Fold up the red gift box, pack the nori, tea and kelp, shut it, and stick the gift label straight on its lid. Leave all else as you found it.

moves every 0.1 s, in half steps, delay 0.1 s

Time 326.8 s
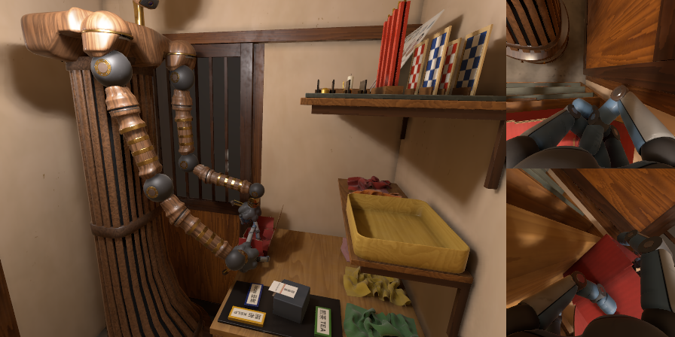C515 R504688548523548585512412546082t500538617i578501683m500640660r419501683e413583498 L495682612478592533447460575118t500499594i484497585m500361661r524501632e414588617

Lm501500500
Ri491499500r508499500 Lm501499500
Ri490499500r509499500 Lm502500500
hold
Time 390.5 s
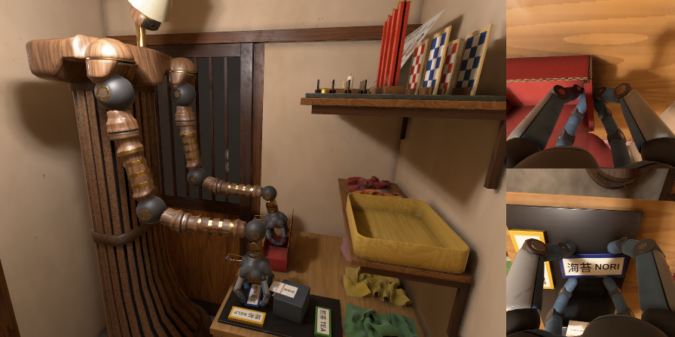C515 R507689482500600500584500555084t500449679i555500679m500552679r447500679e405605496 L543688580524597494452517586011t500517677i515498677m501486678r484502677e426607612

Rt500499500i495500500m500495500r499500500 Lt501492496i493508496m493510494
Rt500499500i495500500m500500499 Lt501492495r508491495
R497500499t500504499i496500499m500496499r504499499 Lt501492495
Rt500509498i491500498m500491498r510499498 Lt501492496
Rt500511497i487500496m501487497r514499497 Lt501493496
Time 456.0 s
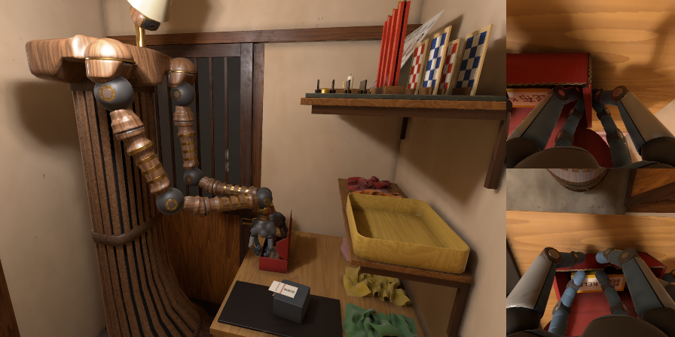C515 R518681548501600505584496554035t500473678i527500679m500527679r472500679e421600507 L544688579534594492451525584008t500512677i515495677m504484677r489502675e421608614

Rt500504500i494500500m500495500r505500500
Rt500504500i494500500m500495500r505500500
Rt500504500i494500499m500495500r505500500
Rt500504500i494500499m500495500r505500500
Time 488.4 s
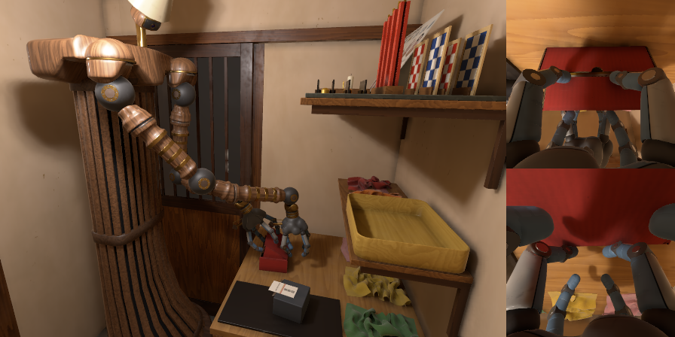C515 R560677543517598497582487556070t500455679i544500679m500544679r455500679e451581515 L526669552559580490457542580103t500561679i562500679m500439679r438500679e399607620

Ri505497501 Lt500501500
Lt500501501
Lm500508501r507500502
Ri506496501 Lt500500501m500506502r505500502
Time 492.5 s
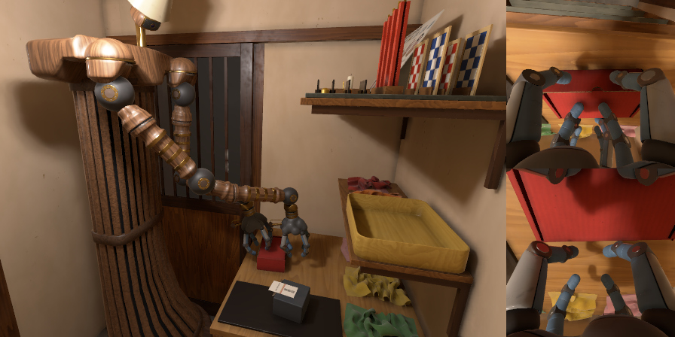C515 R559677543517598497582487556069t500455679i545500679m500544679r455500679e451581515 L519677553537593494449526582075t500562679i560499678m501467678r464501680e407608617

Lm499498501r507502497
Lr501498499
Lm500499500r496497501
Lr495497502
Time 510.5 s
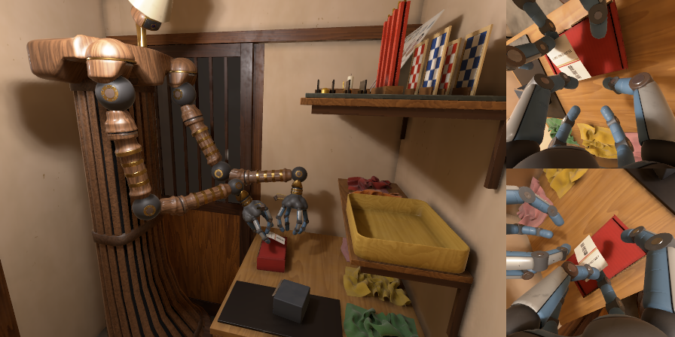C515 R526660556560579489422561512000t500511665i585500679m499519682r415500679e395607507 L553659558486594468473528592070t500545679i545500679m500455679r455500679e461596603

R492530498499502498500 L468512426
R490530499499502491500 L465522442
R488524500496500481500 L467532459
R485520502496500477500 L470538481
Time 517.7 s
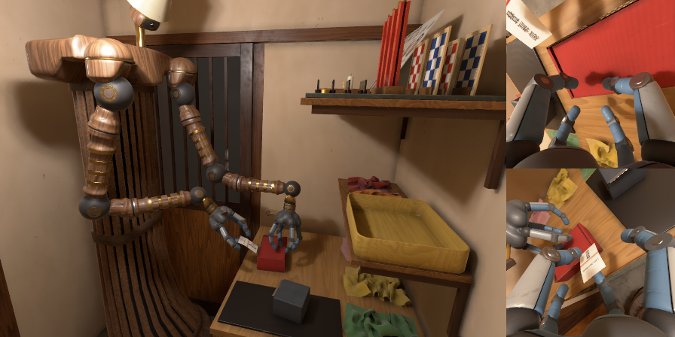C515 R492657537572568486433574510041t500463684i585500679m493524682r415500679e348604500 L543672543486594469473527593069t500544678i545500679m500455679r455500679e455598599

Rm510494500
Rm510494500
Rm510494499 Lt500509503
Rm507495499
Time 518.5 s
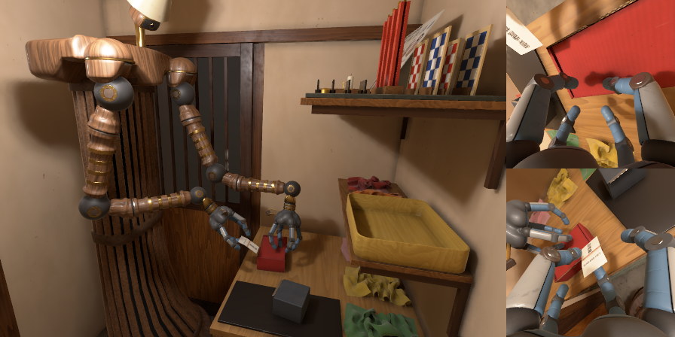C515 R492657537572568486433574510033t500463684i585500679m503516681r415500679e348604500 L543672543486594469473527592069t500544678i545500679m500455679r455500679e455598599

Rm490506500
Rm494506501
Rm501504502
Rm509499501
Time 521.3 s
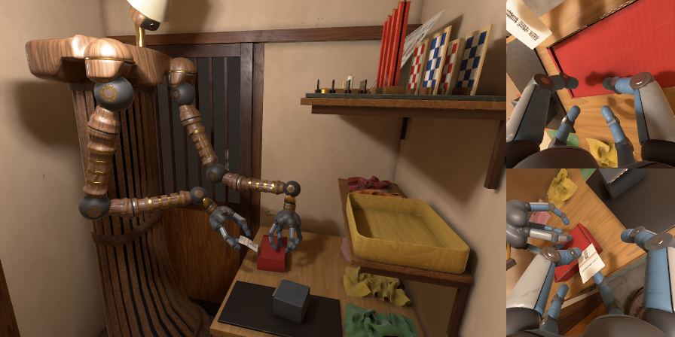C515 R492657537572568486433574510042t500463684i585500679m495524683r415500679e348604500 L543672543486594469473527592069t500544678i545500679m500455679r455500679e455598599

Rm510495500
Lt500508504
Rm501492498
Rm493489496
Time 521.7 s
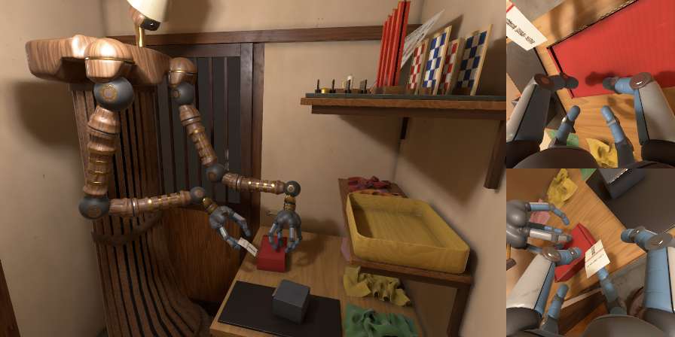C515 R492657537572568486433574510039t500463684i585500679m507522683r415500679e348604500 L543672543486594469473527592069t500544678i545500679m500455679r455500679e455598599

Rm490490495
Rm490495497 Lt500509503
Rm491503499
Rm496507501
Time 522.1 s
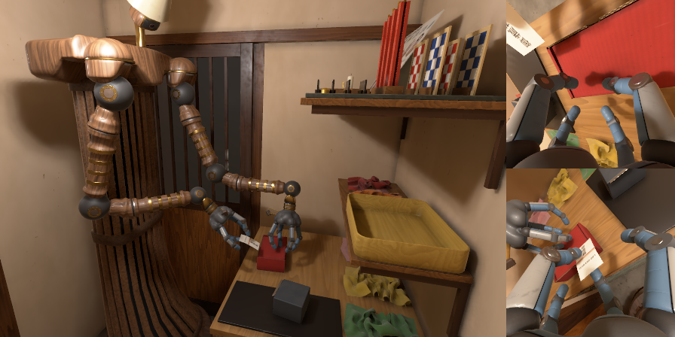C515 R492657537572568486433574510030t500463684i585500679m495512679r415500679e348604500 L543672543486594469473526593068t500543679i545500679m500455679r455500679e455598599

Rm502508502
Rm510512505
Rm510510504
Rm510505502
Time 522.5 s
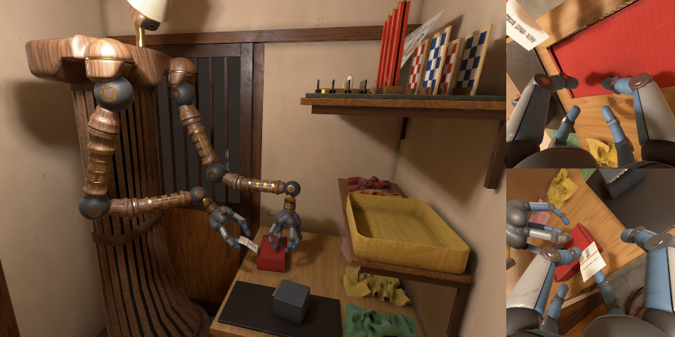C515 R492657537572568486433574510041t500463684i585500679m499523682r415500679e348604500 L543672543486594469473526593068t500543679i545500679m500455679r455500679e455598599

Rm507497500
Rm502494499 Lt500510503
Rm494494499
Rm490492498
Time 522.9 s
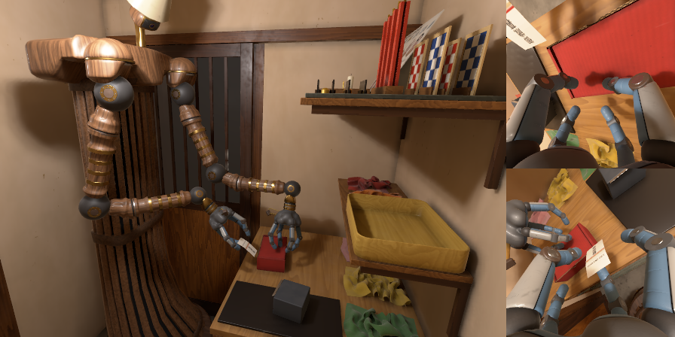C515 R492657537572568486433574510040t500463684i585500679m506522683r415500679e348604500 L543672543486594469473526593068t500544679i545500679m500455679r455500679e455598599

Rm490491497
Rm491492496
Rm495496497
Rm501503500
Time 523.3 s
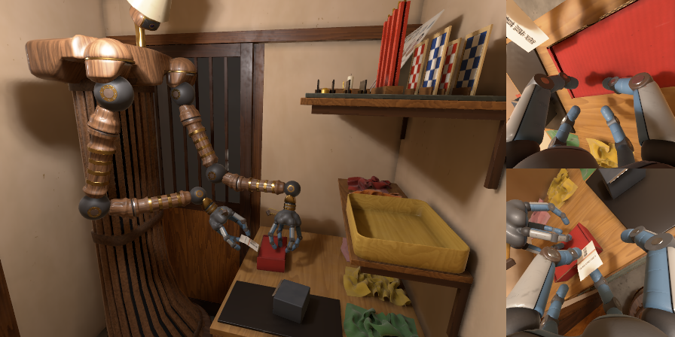C515 R492657537572568486433574510030t500463684i585500679m493513680r415500679e348604500 L543672543486594469473526593069t500544679i545500679m500455679r455500679e455598599

Rm508507501
Rm510509503 Lt500509502
Rm510511504
Rm508509504
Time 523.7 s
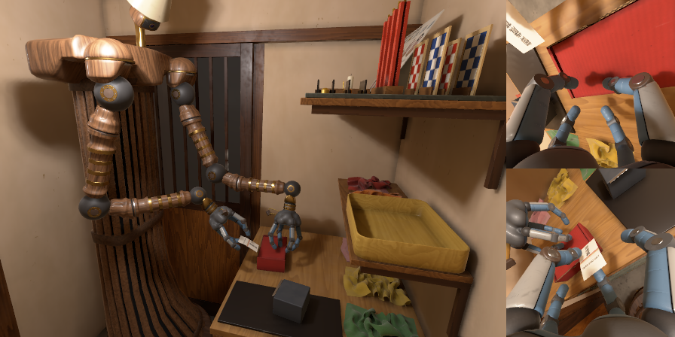C515 R492657537572568486433574510037t500463684i585500679m501520681r415500679e348604500 L543672543486594469473527593069t500544678i545500679m500455679r455500679e455598599

Rm503504502 Lt500509503
Rm496498501
Rm490493499
Rm490492498
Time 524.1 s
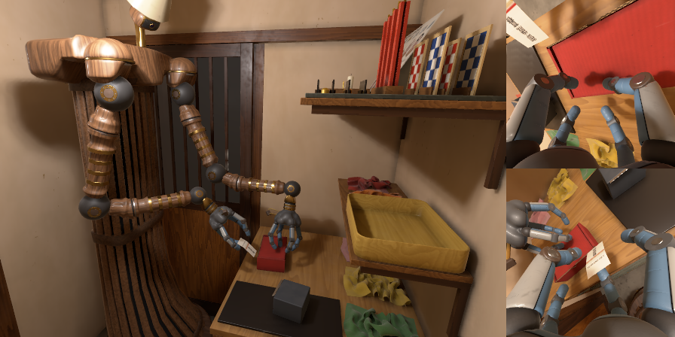C515 R492657537572568486433574510042t500463684i585500679m503525684r415500679e348604500 L543672543486594469473527592069t500544678i545500679m500455679r455500679e455598599

Rm490488495
Rm494490495
Rm500495497 Lt500509504
Rm507503500
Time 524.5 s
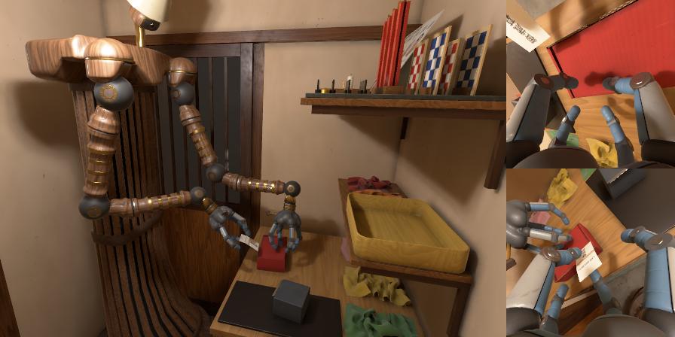C515 R492657537572568486433574510030t500463684i585500679m492512679r415500679e348604500 L543672543486594469473527592069t500544678i545500679m500455679r455500679e455598599

Rm509507501
Rm510508502
Rm509511504
Rm506510504
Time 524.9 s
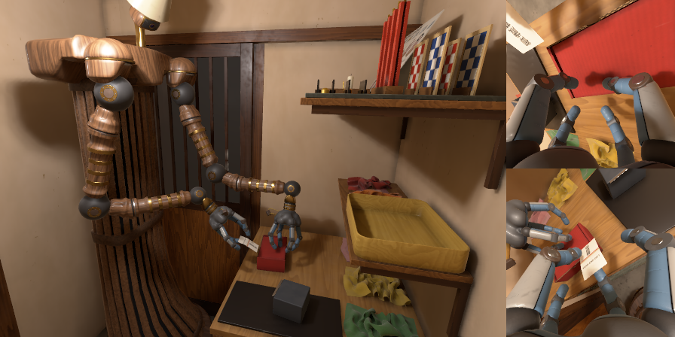C515 R492657537572568486433574510035t500463684i585500679m502518680r415500679e348604500 L543672543486594469473527593069t500544678i545500679m500455679r455500679e455598599

Rm499505503
Rm491498501
Rm490494499
Rm490491498
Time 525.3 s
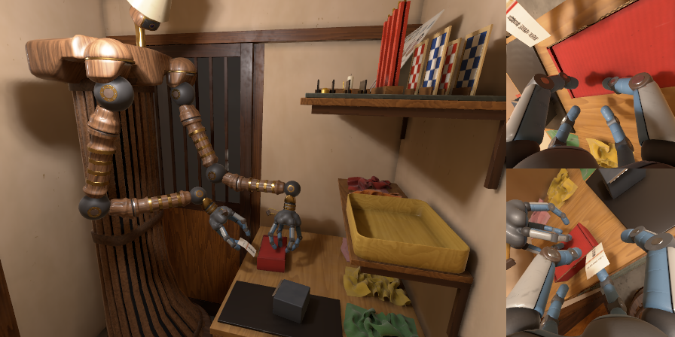C515 R492657537572568486433574510043t500463684i585500679m503526684r415500679e348604500 L543672543486594469473527593069t500544678i545500679m500455679r455500679e455598599

Rm492489495
Rm496489494
Rm503495497 Lt500509503
Rm510501499
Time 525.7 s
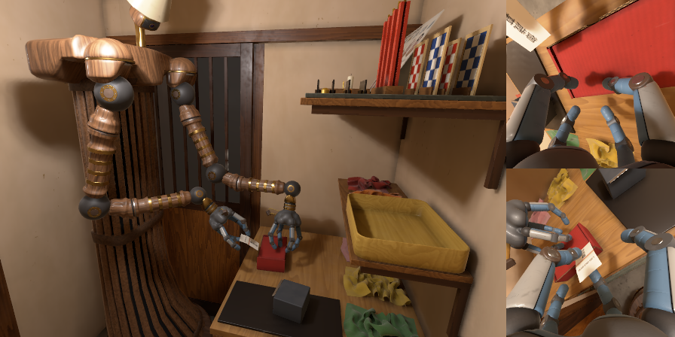C515 R492657537572568486433574510030t500463684i585500679m492512679r415500679e348604500 L543672543486594469473527593069t500544679i545500679m500455679r455500679e455598599

Rm509509503
Rm510511504
Rm507514505
Rm503510504
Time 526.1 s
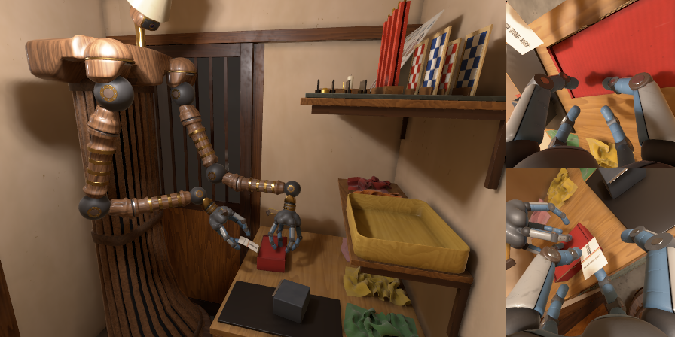C515 R492657537572568486433574510038t500463684i585500679m505521682r415500679e348604500 L543672543486594469473527593069t500544678i545500679m500455679r455500679e455598599

Rm495504502
Rm490495500
Rm490493499
Rm490491497
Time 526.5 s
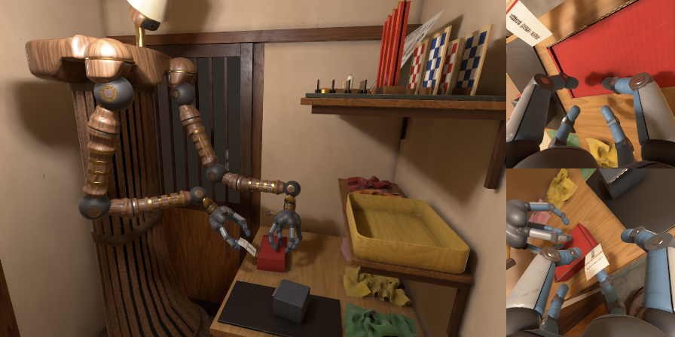C515 R492657537572568486433574510042t500463684i585500679m499525684r415500679e348604500 L543672543486594469473527593069t500544678i545500679m500455679r455500679e455598599

Rm494488495
Rm500489495
Rm508493496
Rm510501499
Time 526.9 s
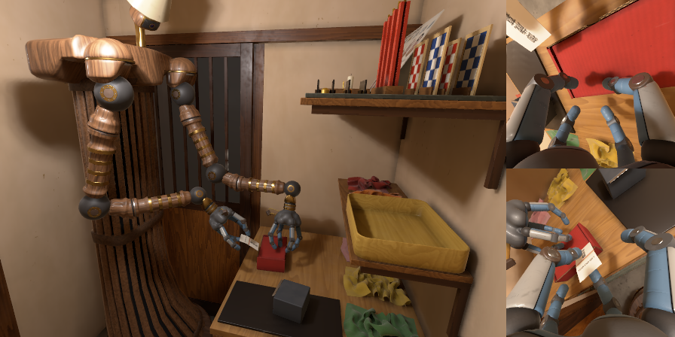C515 R492657537572568486433574510030t500463684i585500679m493512679r415500679e348604500 L543672543486594469473527593069t500544678i545500679m500455679r455500679e455598599

Rm510507501
Rm509510503
Rm504513505
Rm497510504
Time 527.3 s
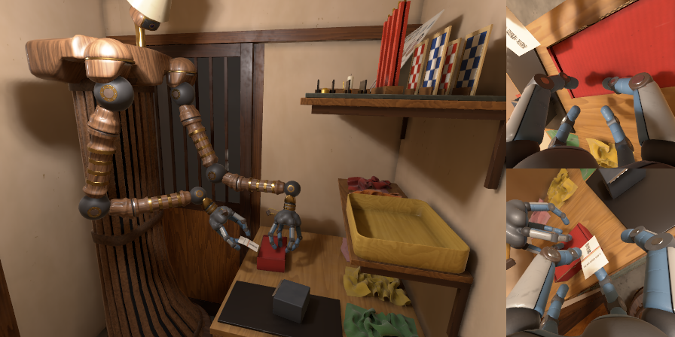C515 R492657537572568486433574510036t500463684i585500679m506519680r415500679e348604500 L543672543486594469473527593069t500544678i545500679m500455679r455500679e455598599

Rm490505503
Rm490498501 Lt500509502
Rm490494499
Rm493492498
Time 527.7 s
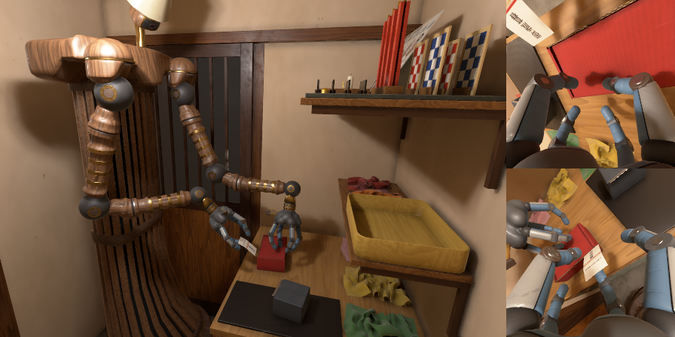C515 R492657537572568486433574510042t500463684i585500679m497525684r415500679e348604500 L543672543486594469473527593069t500544678i545500679m500455679r455500679e455598599

Rm498489496 Lt500509503
Rm506489495
Rm510494497
Rm510501499
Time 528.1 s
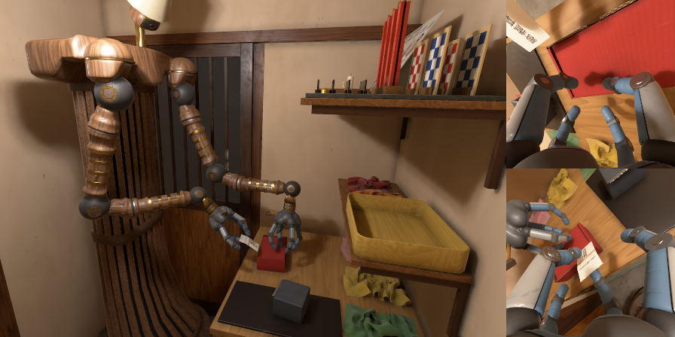C515 R492657537572568486433574510030t500463684i585500679m496513680r415500679e348604500 L543672543486594469473527592069t500544678i545500679m500455679r455500679e455598599

Rm510507501 Lt500509504
Rm506508502 L494510501
Rm500511504 L494498501
Rm491511505 L493484504
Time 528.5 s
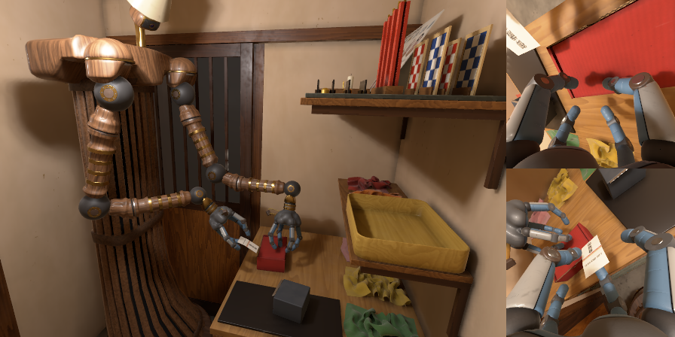C515 R492657537572568486433574510035t500463684i585500679m507517680r415500679e348604500 L543672543486594469473527592069t500544678i545500679m500455679r455500679e455598599

R498498501m490507503 L499470522
Rm490501501 L508460544t500499500
Rm492493498 L513462565t500494498
Rm496492498 L514468578t500493497
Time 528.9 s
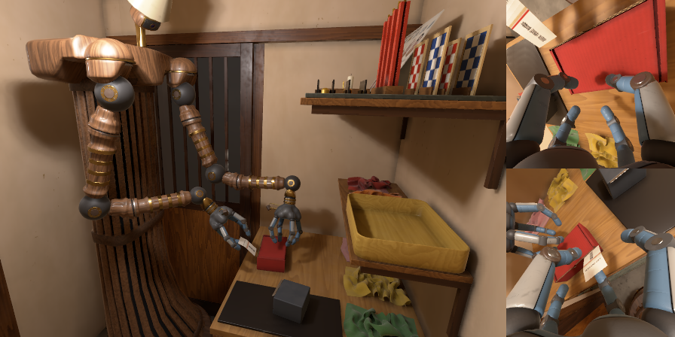C515 R492657537572568486433574510044t500463684i585500679m495526684r415500679e348604500 L544665549487594468473528592076t500551681i545500679m500455679r455500679e454599601

Rm502491497 L511474584501500497500
R501500502m510490496 L506480585503500493500t500498499
R511496507m510492496 L502486585506500490500
R524492513m509496497 L497488585504500488500
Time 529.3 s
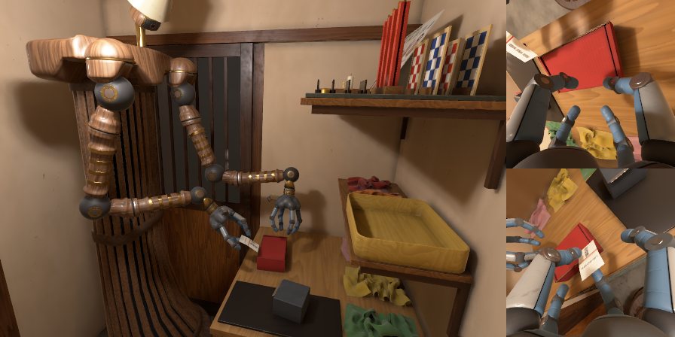C515 R492657537572568486433574510032t500463684i585500679m499515680r415500679e348604500 L547660568490594468474528592070t500545679i545500679m500455679r455500679e452600607

R540488520m506503500 L494492587504498488500
R553486527m502511504 L497492588507498489500
R557486529m495513506 L497492585507498489500
R556490527m490513505 L497492581504500488500
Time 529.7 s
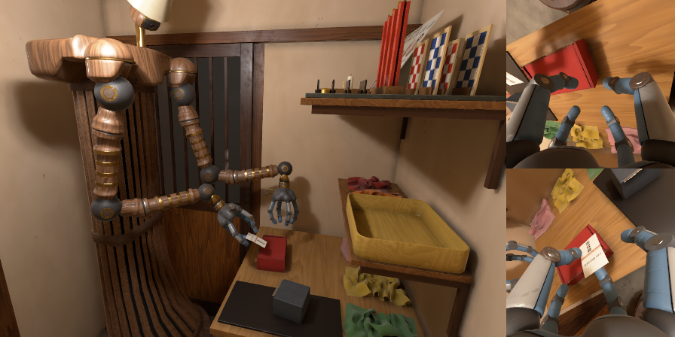C515 R502655542572568486433574510036t500463684i585500679m506519681r415500679e358606501 L547658587499596472476527593070t500545679i545500679m500455679r455500679e445603612

R551496528502500499500m490509503 L497492562504500491500
R549502527m490502501 L496494540503500493500
R547506523m495493498 L496496516
R546510522m501490497 L498498504
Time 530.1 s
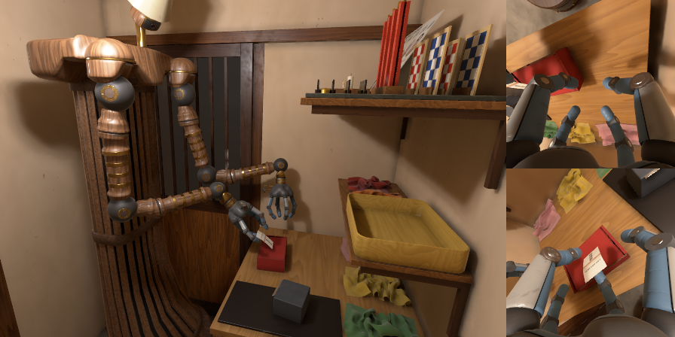C515 R514654549573567486434574511046t500463684i585500679m493528685r415500679e372608504 L547657599505596474477527594070t500545679i545500679m500455679r455500679e440604615

R545514520502500499500m510487495
R543514521503498498500m510487494
R535512519m509489494
R525508515m507496497
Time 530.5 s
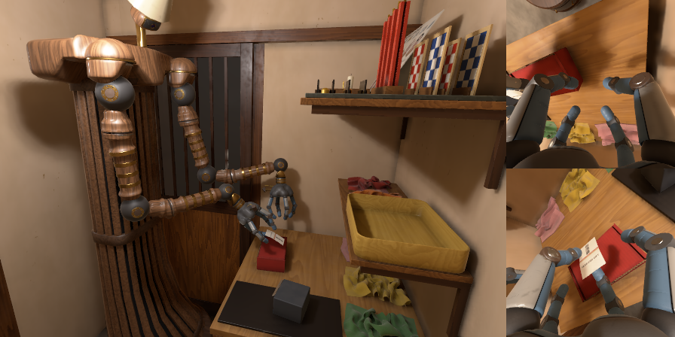C515 R525658554573567487434574511030t500463684i585500679m501513679r415500679e384608506 L547657600505596474477526594070t500545679i545500679m500455679r455500679e440604615

R511502507m503505502
Rm497513506
Rm490513506
R499500498m490514505
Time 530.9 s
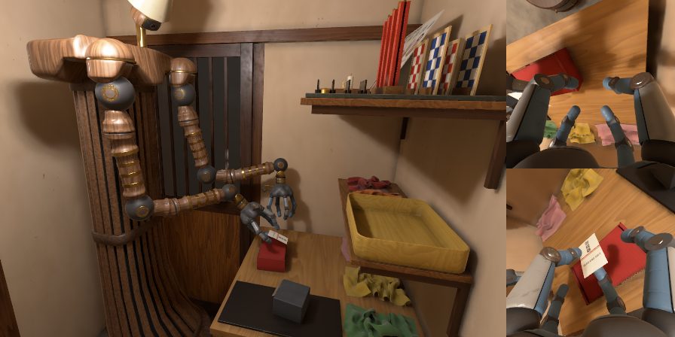C515 R527659555573567487434574511033t500463684i585500679m505515680r415500679e388608507 L547657600505596474477526594070t500545679i545500679m500455679r455500679e440604615

R499500498m490511504
Rm494505502
Rm500495499 L497498499
Rt500512496m500498499
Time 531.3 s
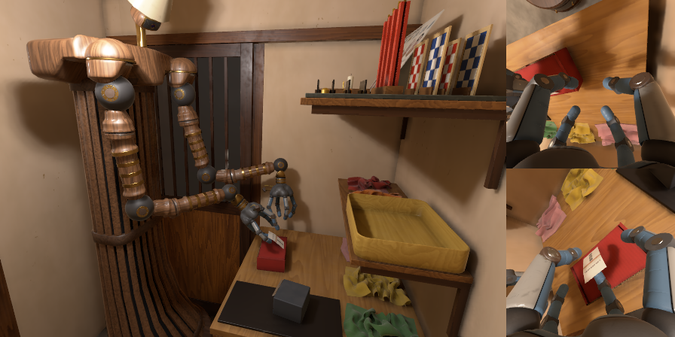C515 R527659555573567487434574511047t500463684i585500679m492529685r415500679e389608507 L547657600505596474477526594070t500545679i545500679m500455679r455500679e440604615

Rt500517495m504506500
Rm504506500
Rm505506500
Rm504506500
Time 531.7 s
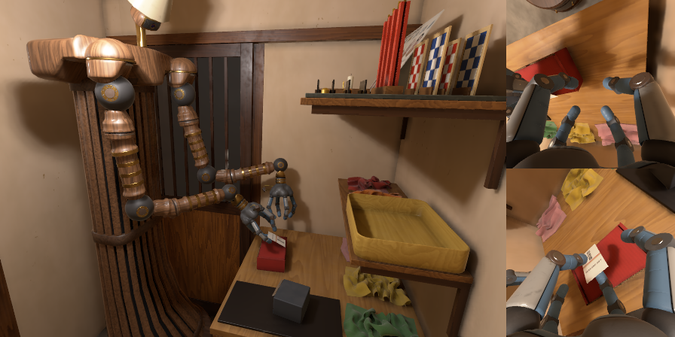C515 R527659555573567487434574511033t500479679i585500679m497531684r415500679e388608507 L547657600505596474477526594070t500545679i545500679m500455679r455500679e440604615

Rm501506500
Rm497504499
Rm493499498
Rm491494498
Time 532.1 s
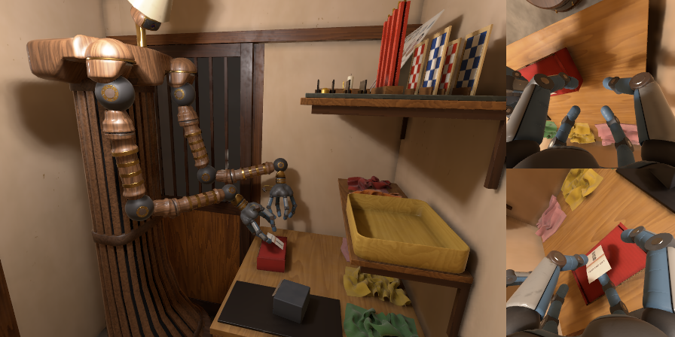C515 R527659555573567487434574511037t500480679i585500679m497536684r415500679e389608507 L547657600505596474477526594070t500545679i545500679m500455679r455500679e440604615

Rm492494500
Rm496494500
Rm503494500
Rm510496501
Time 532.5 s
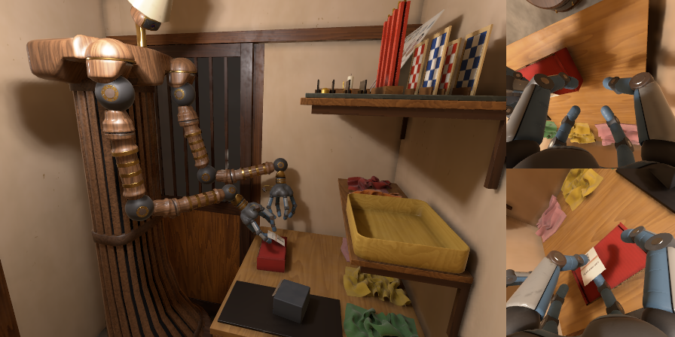C515 R527659555573567487434574511031t500480679i585500679m488530683r415500679e389608507 L547657600505596474477526594070t500545679i545500679m500455679r455500679e440604615

Rm510499501
Rm510504501
Rm506507501
Rm501506500
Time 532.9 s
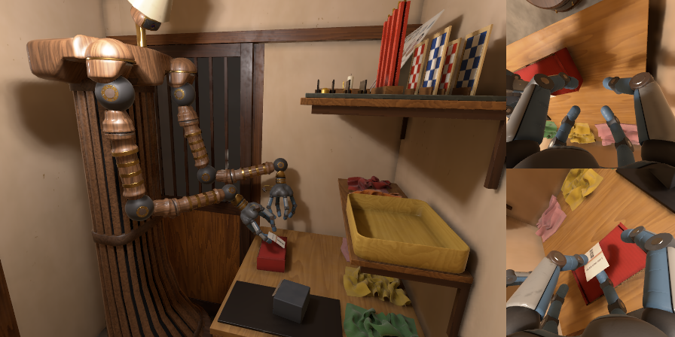C515 R527659555573567487434574511030t500480679i585500679m501530684r415500679e389608507 L547657600505596474477526594070t500545679i545500679m500455679r455500679e440604615

Rm493506499
Rm490504499
Rm490502499
Rm491497499
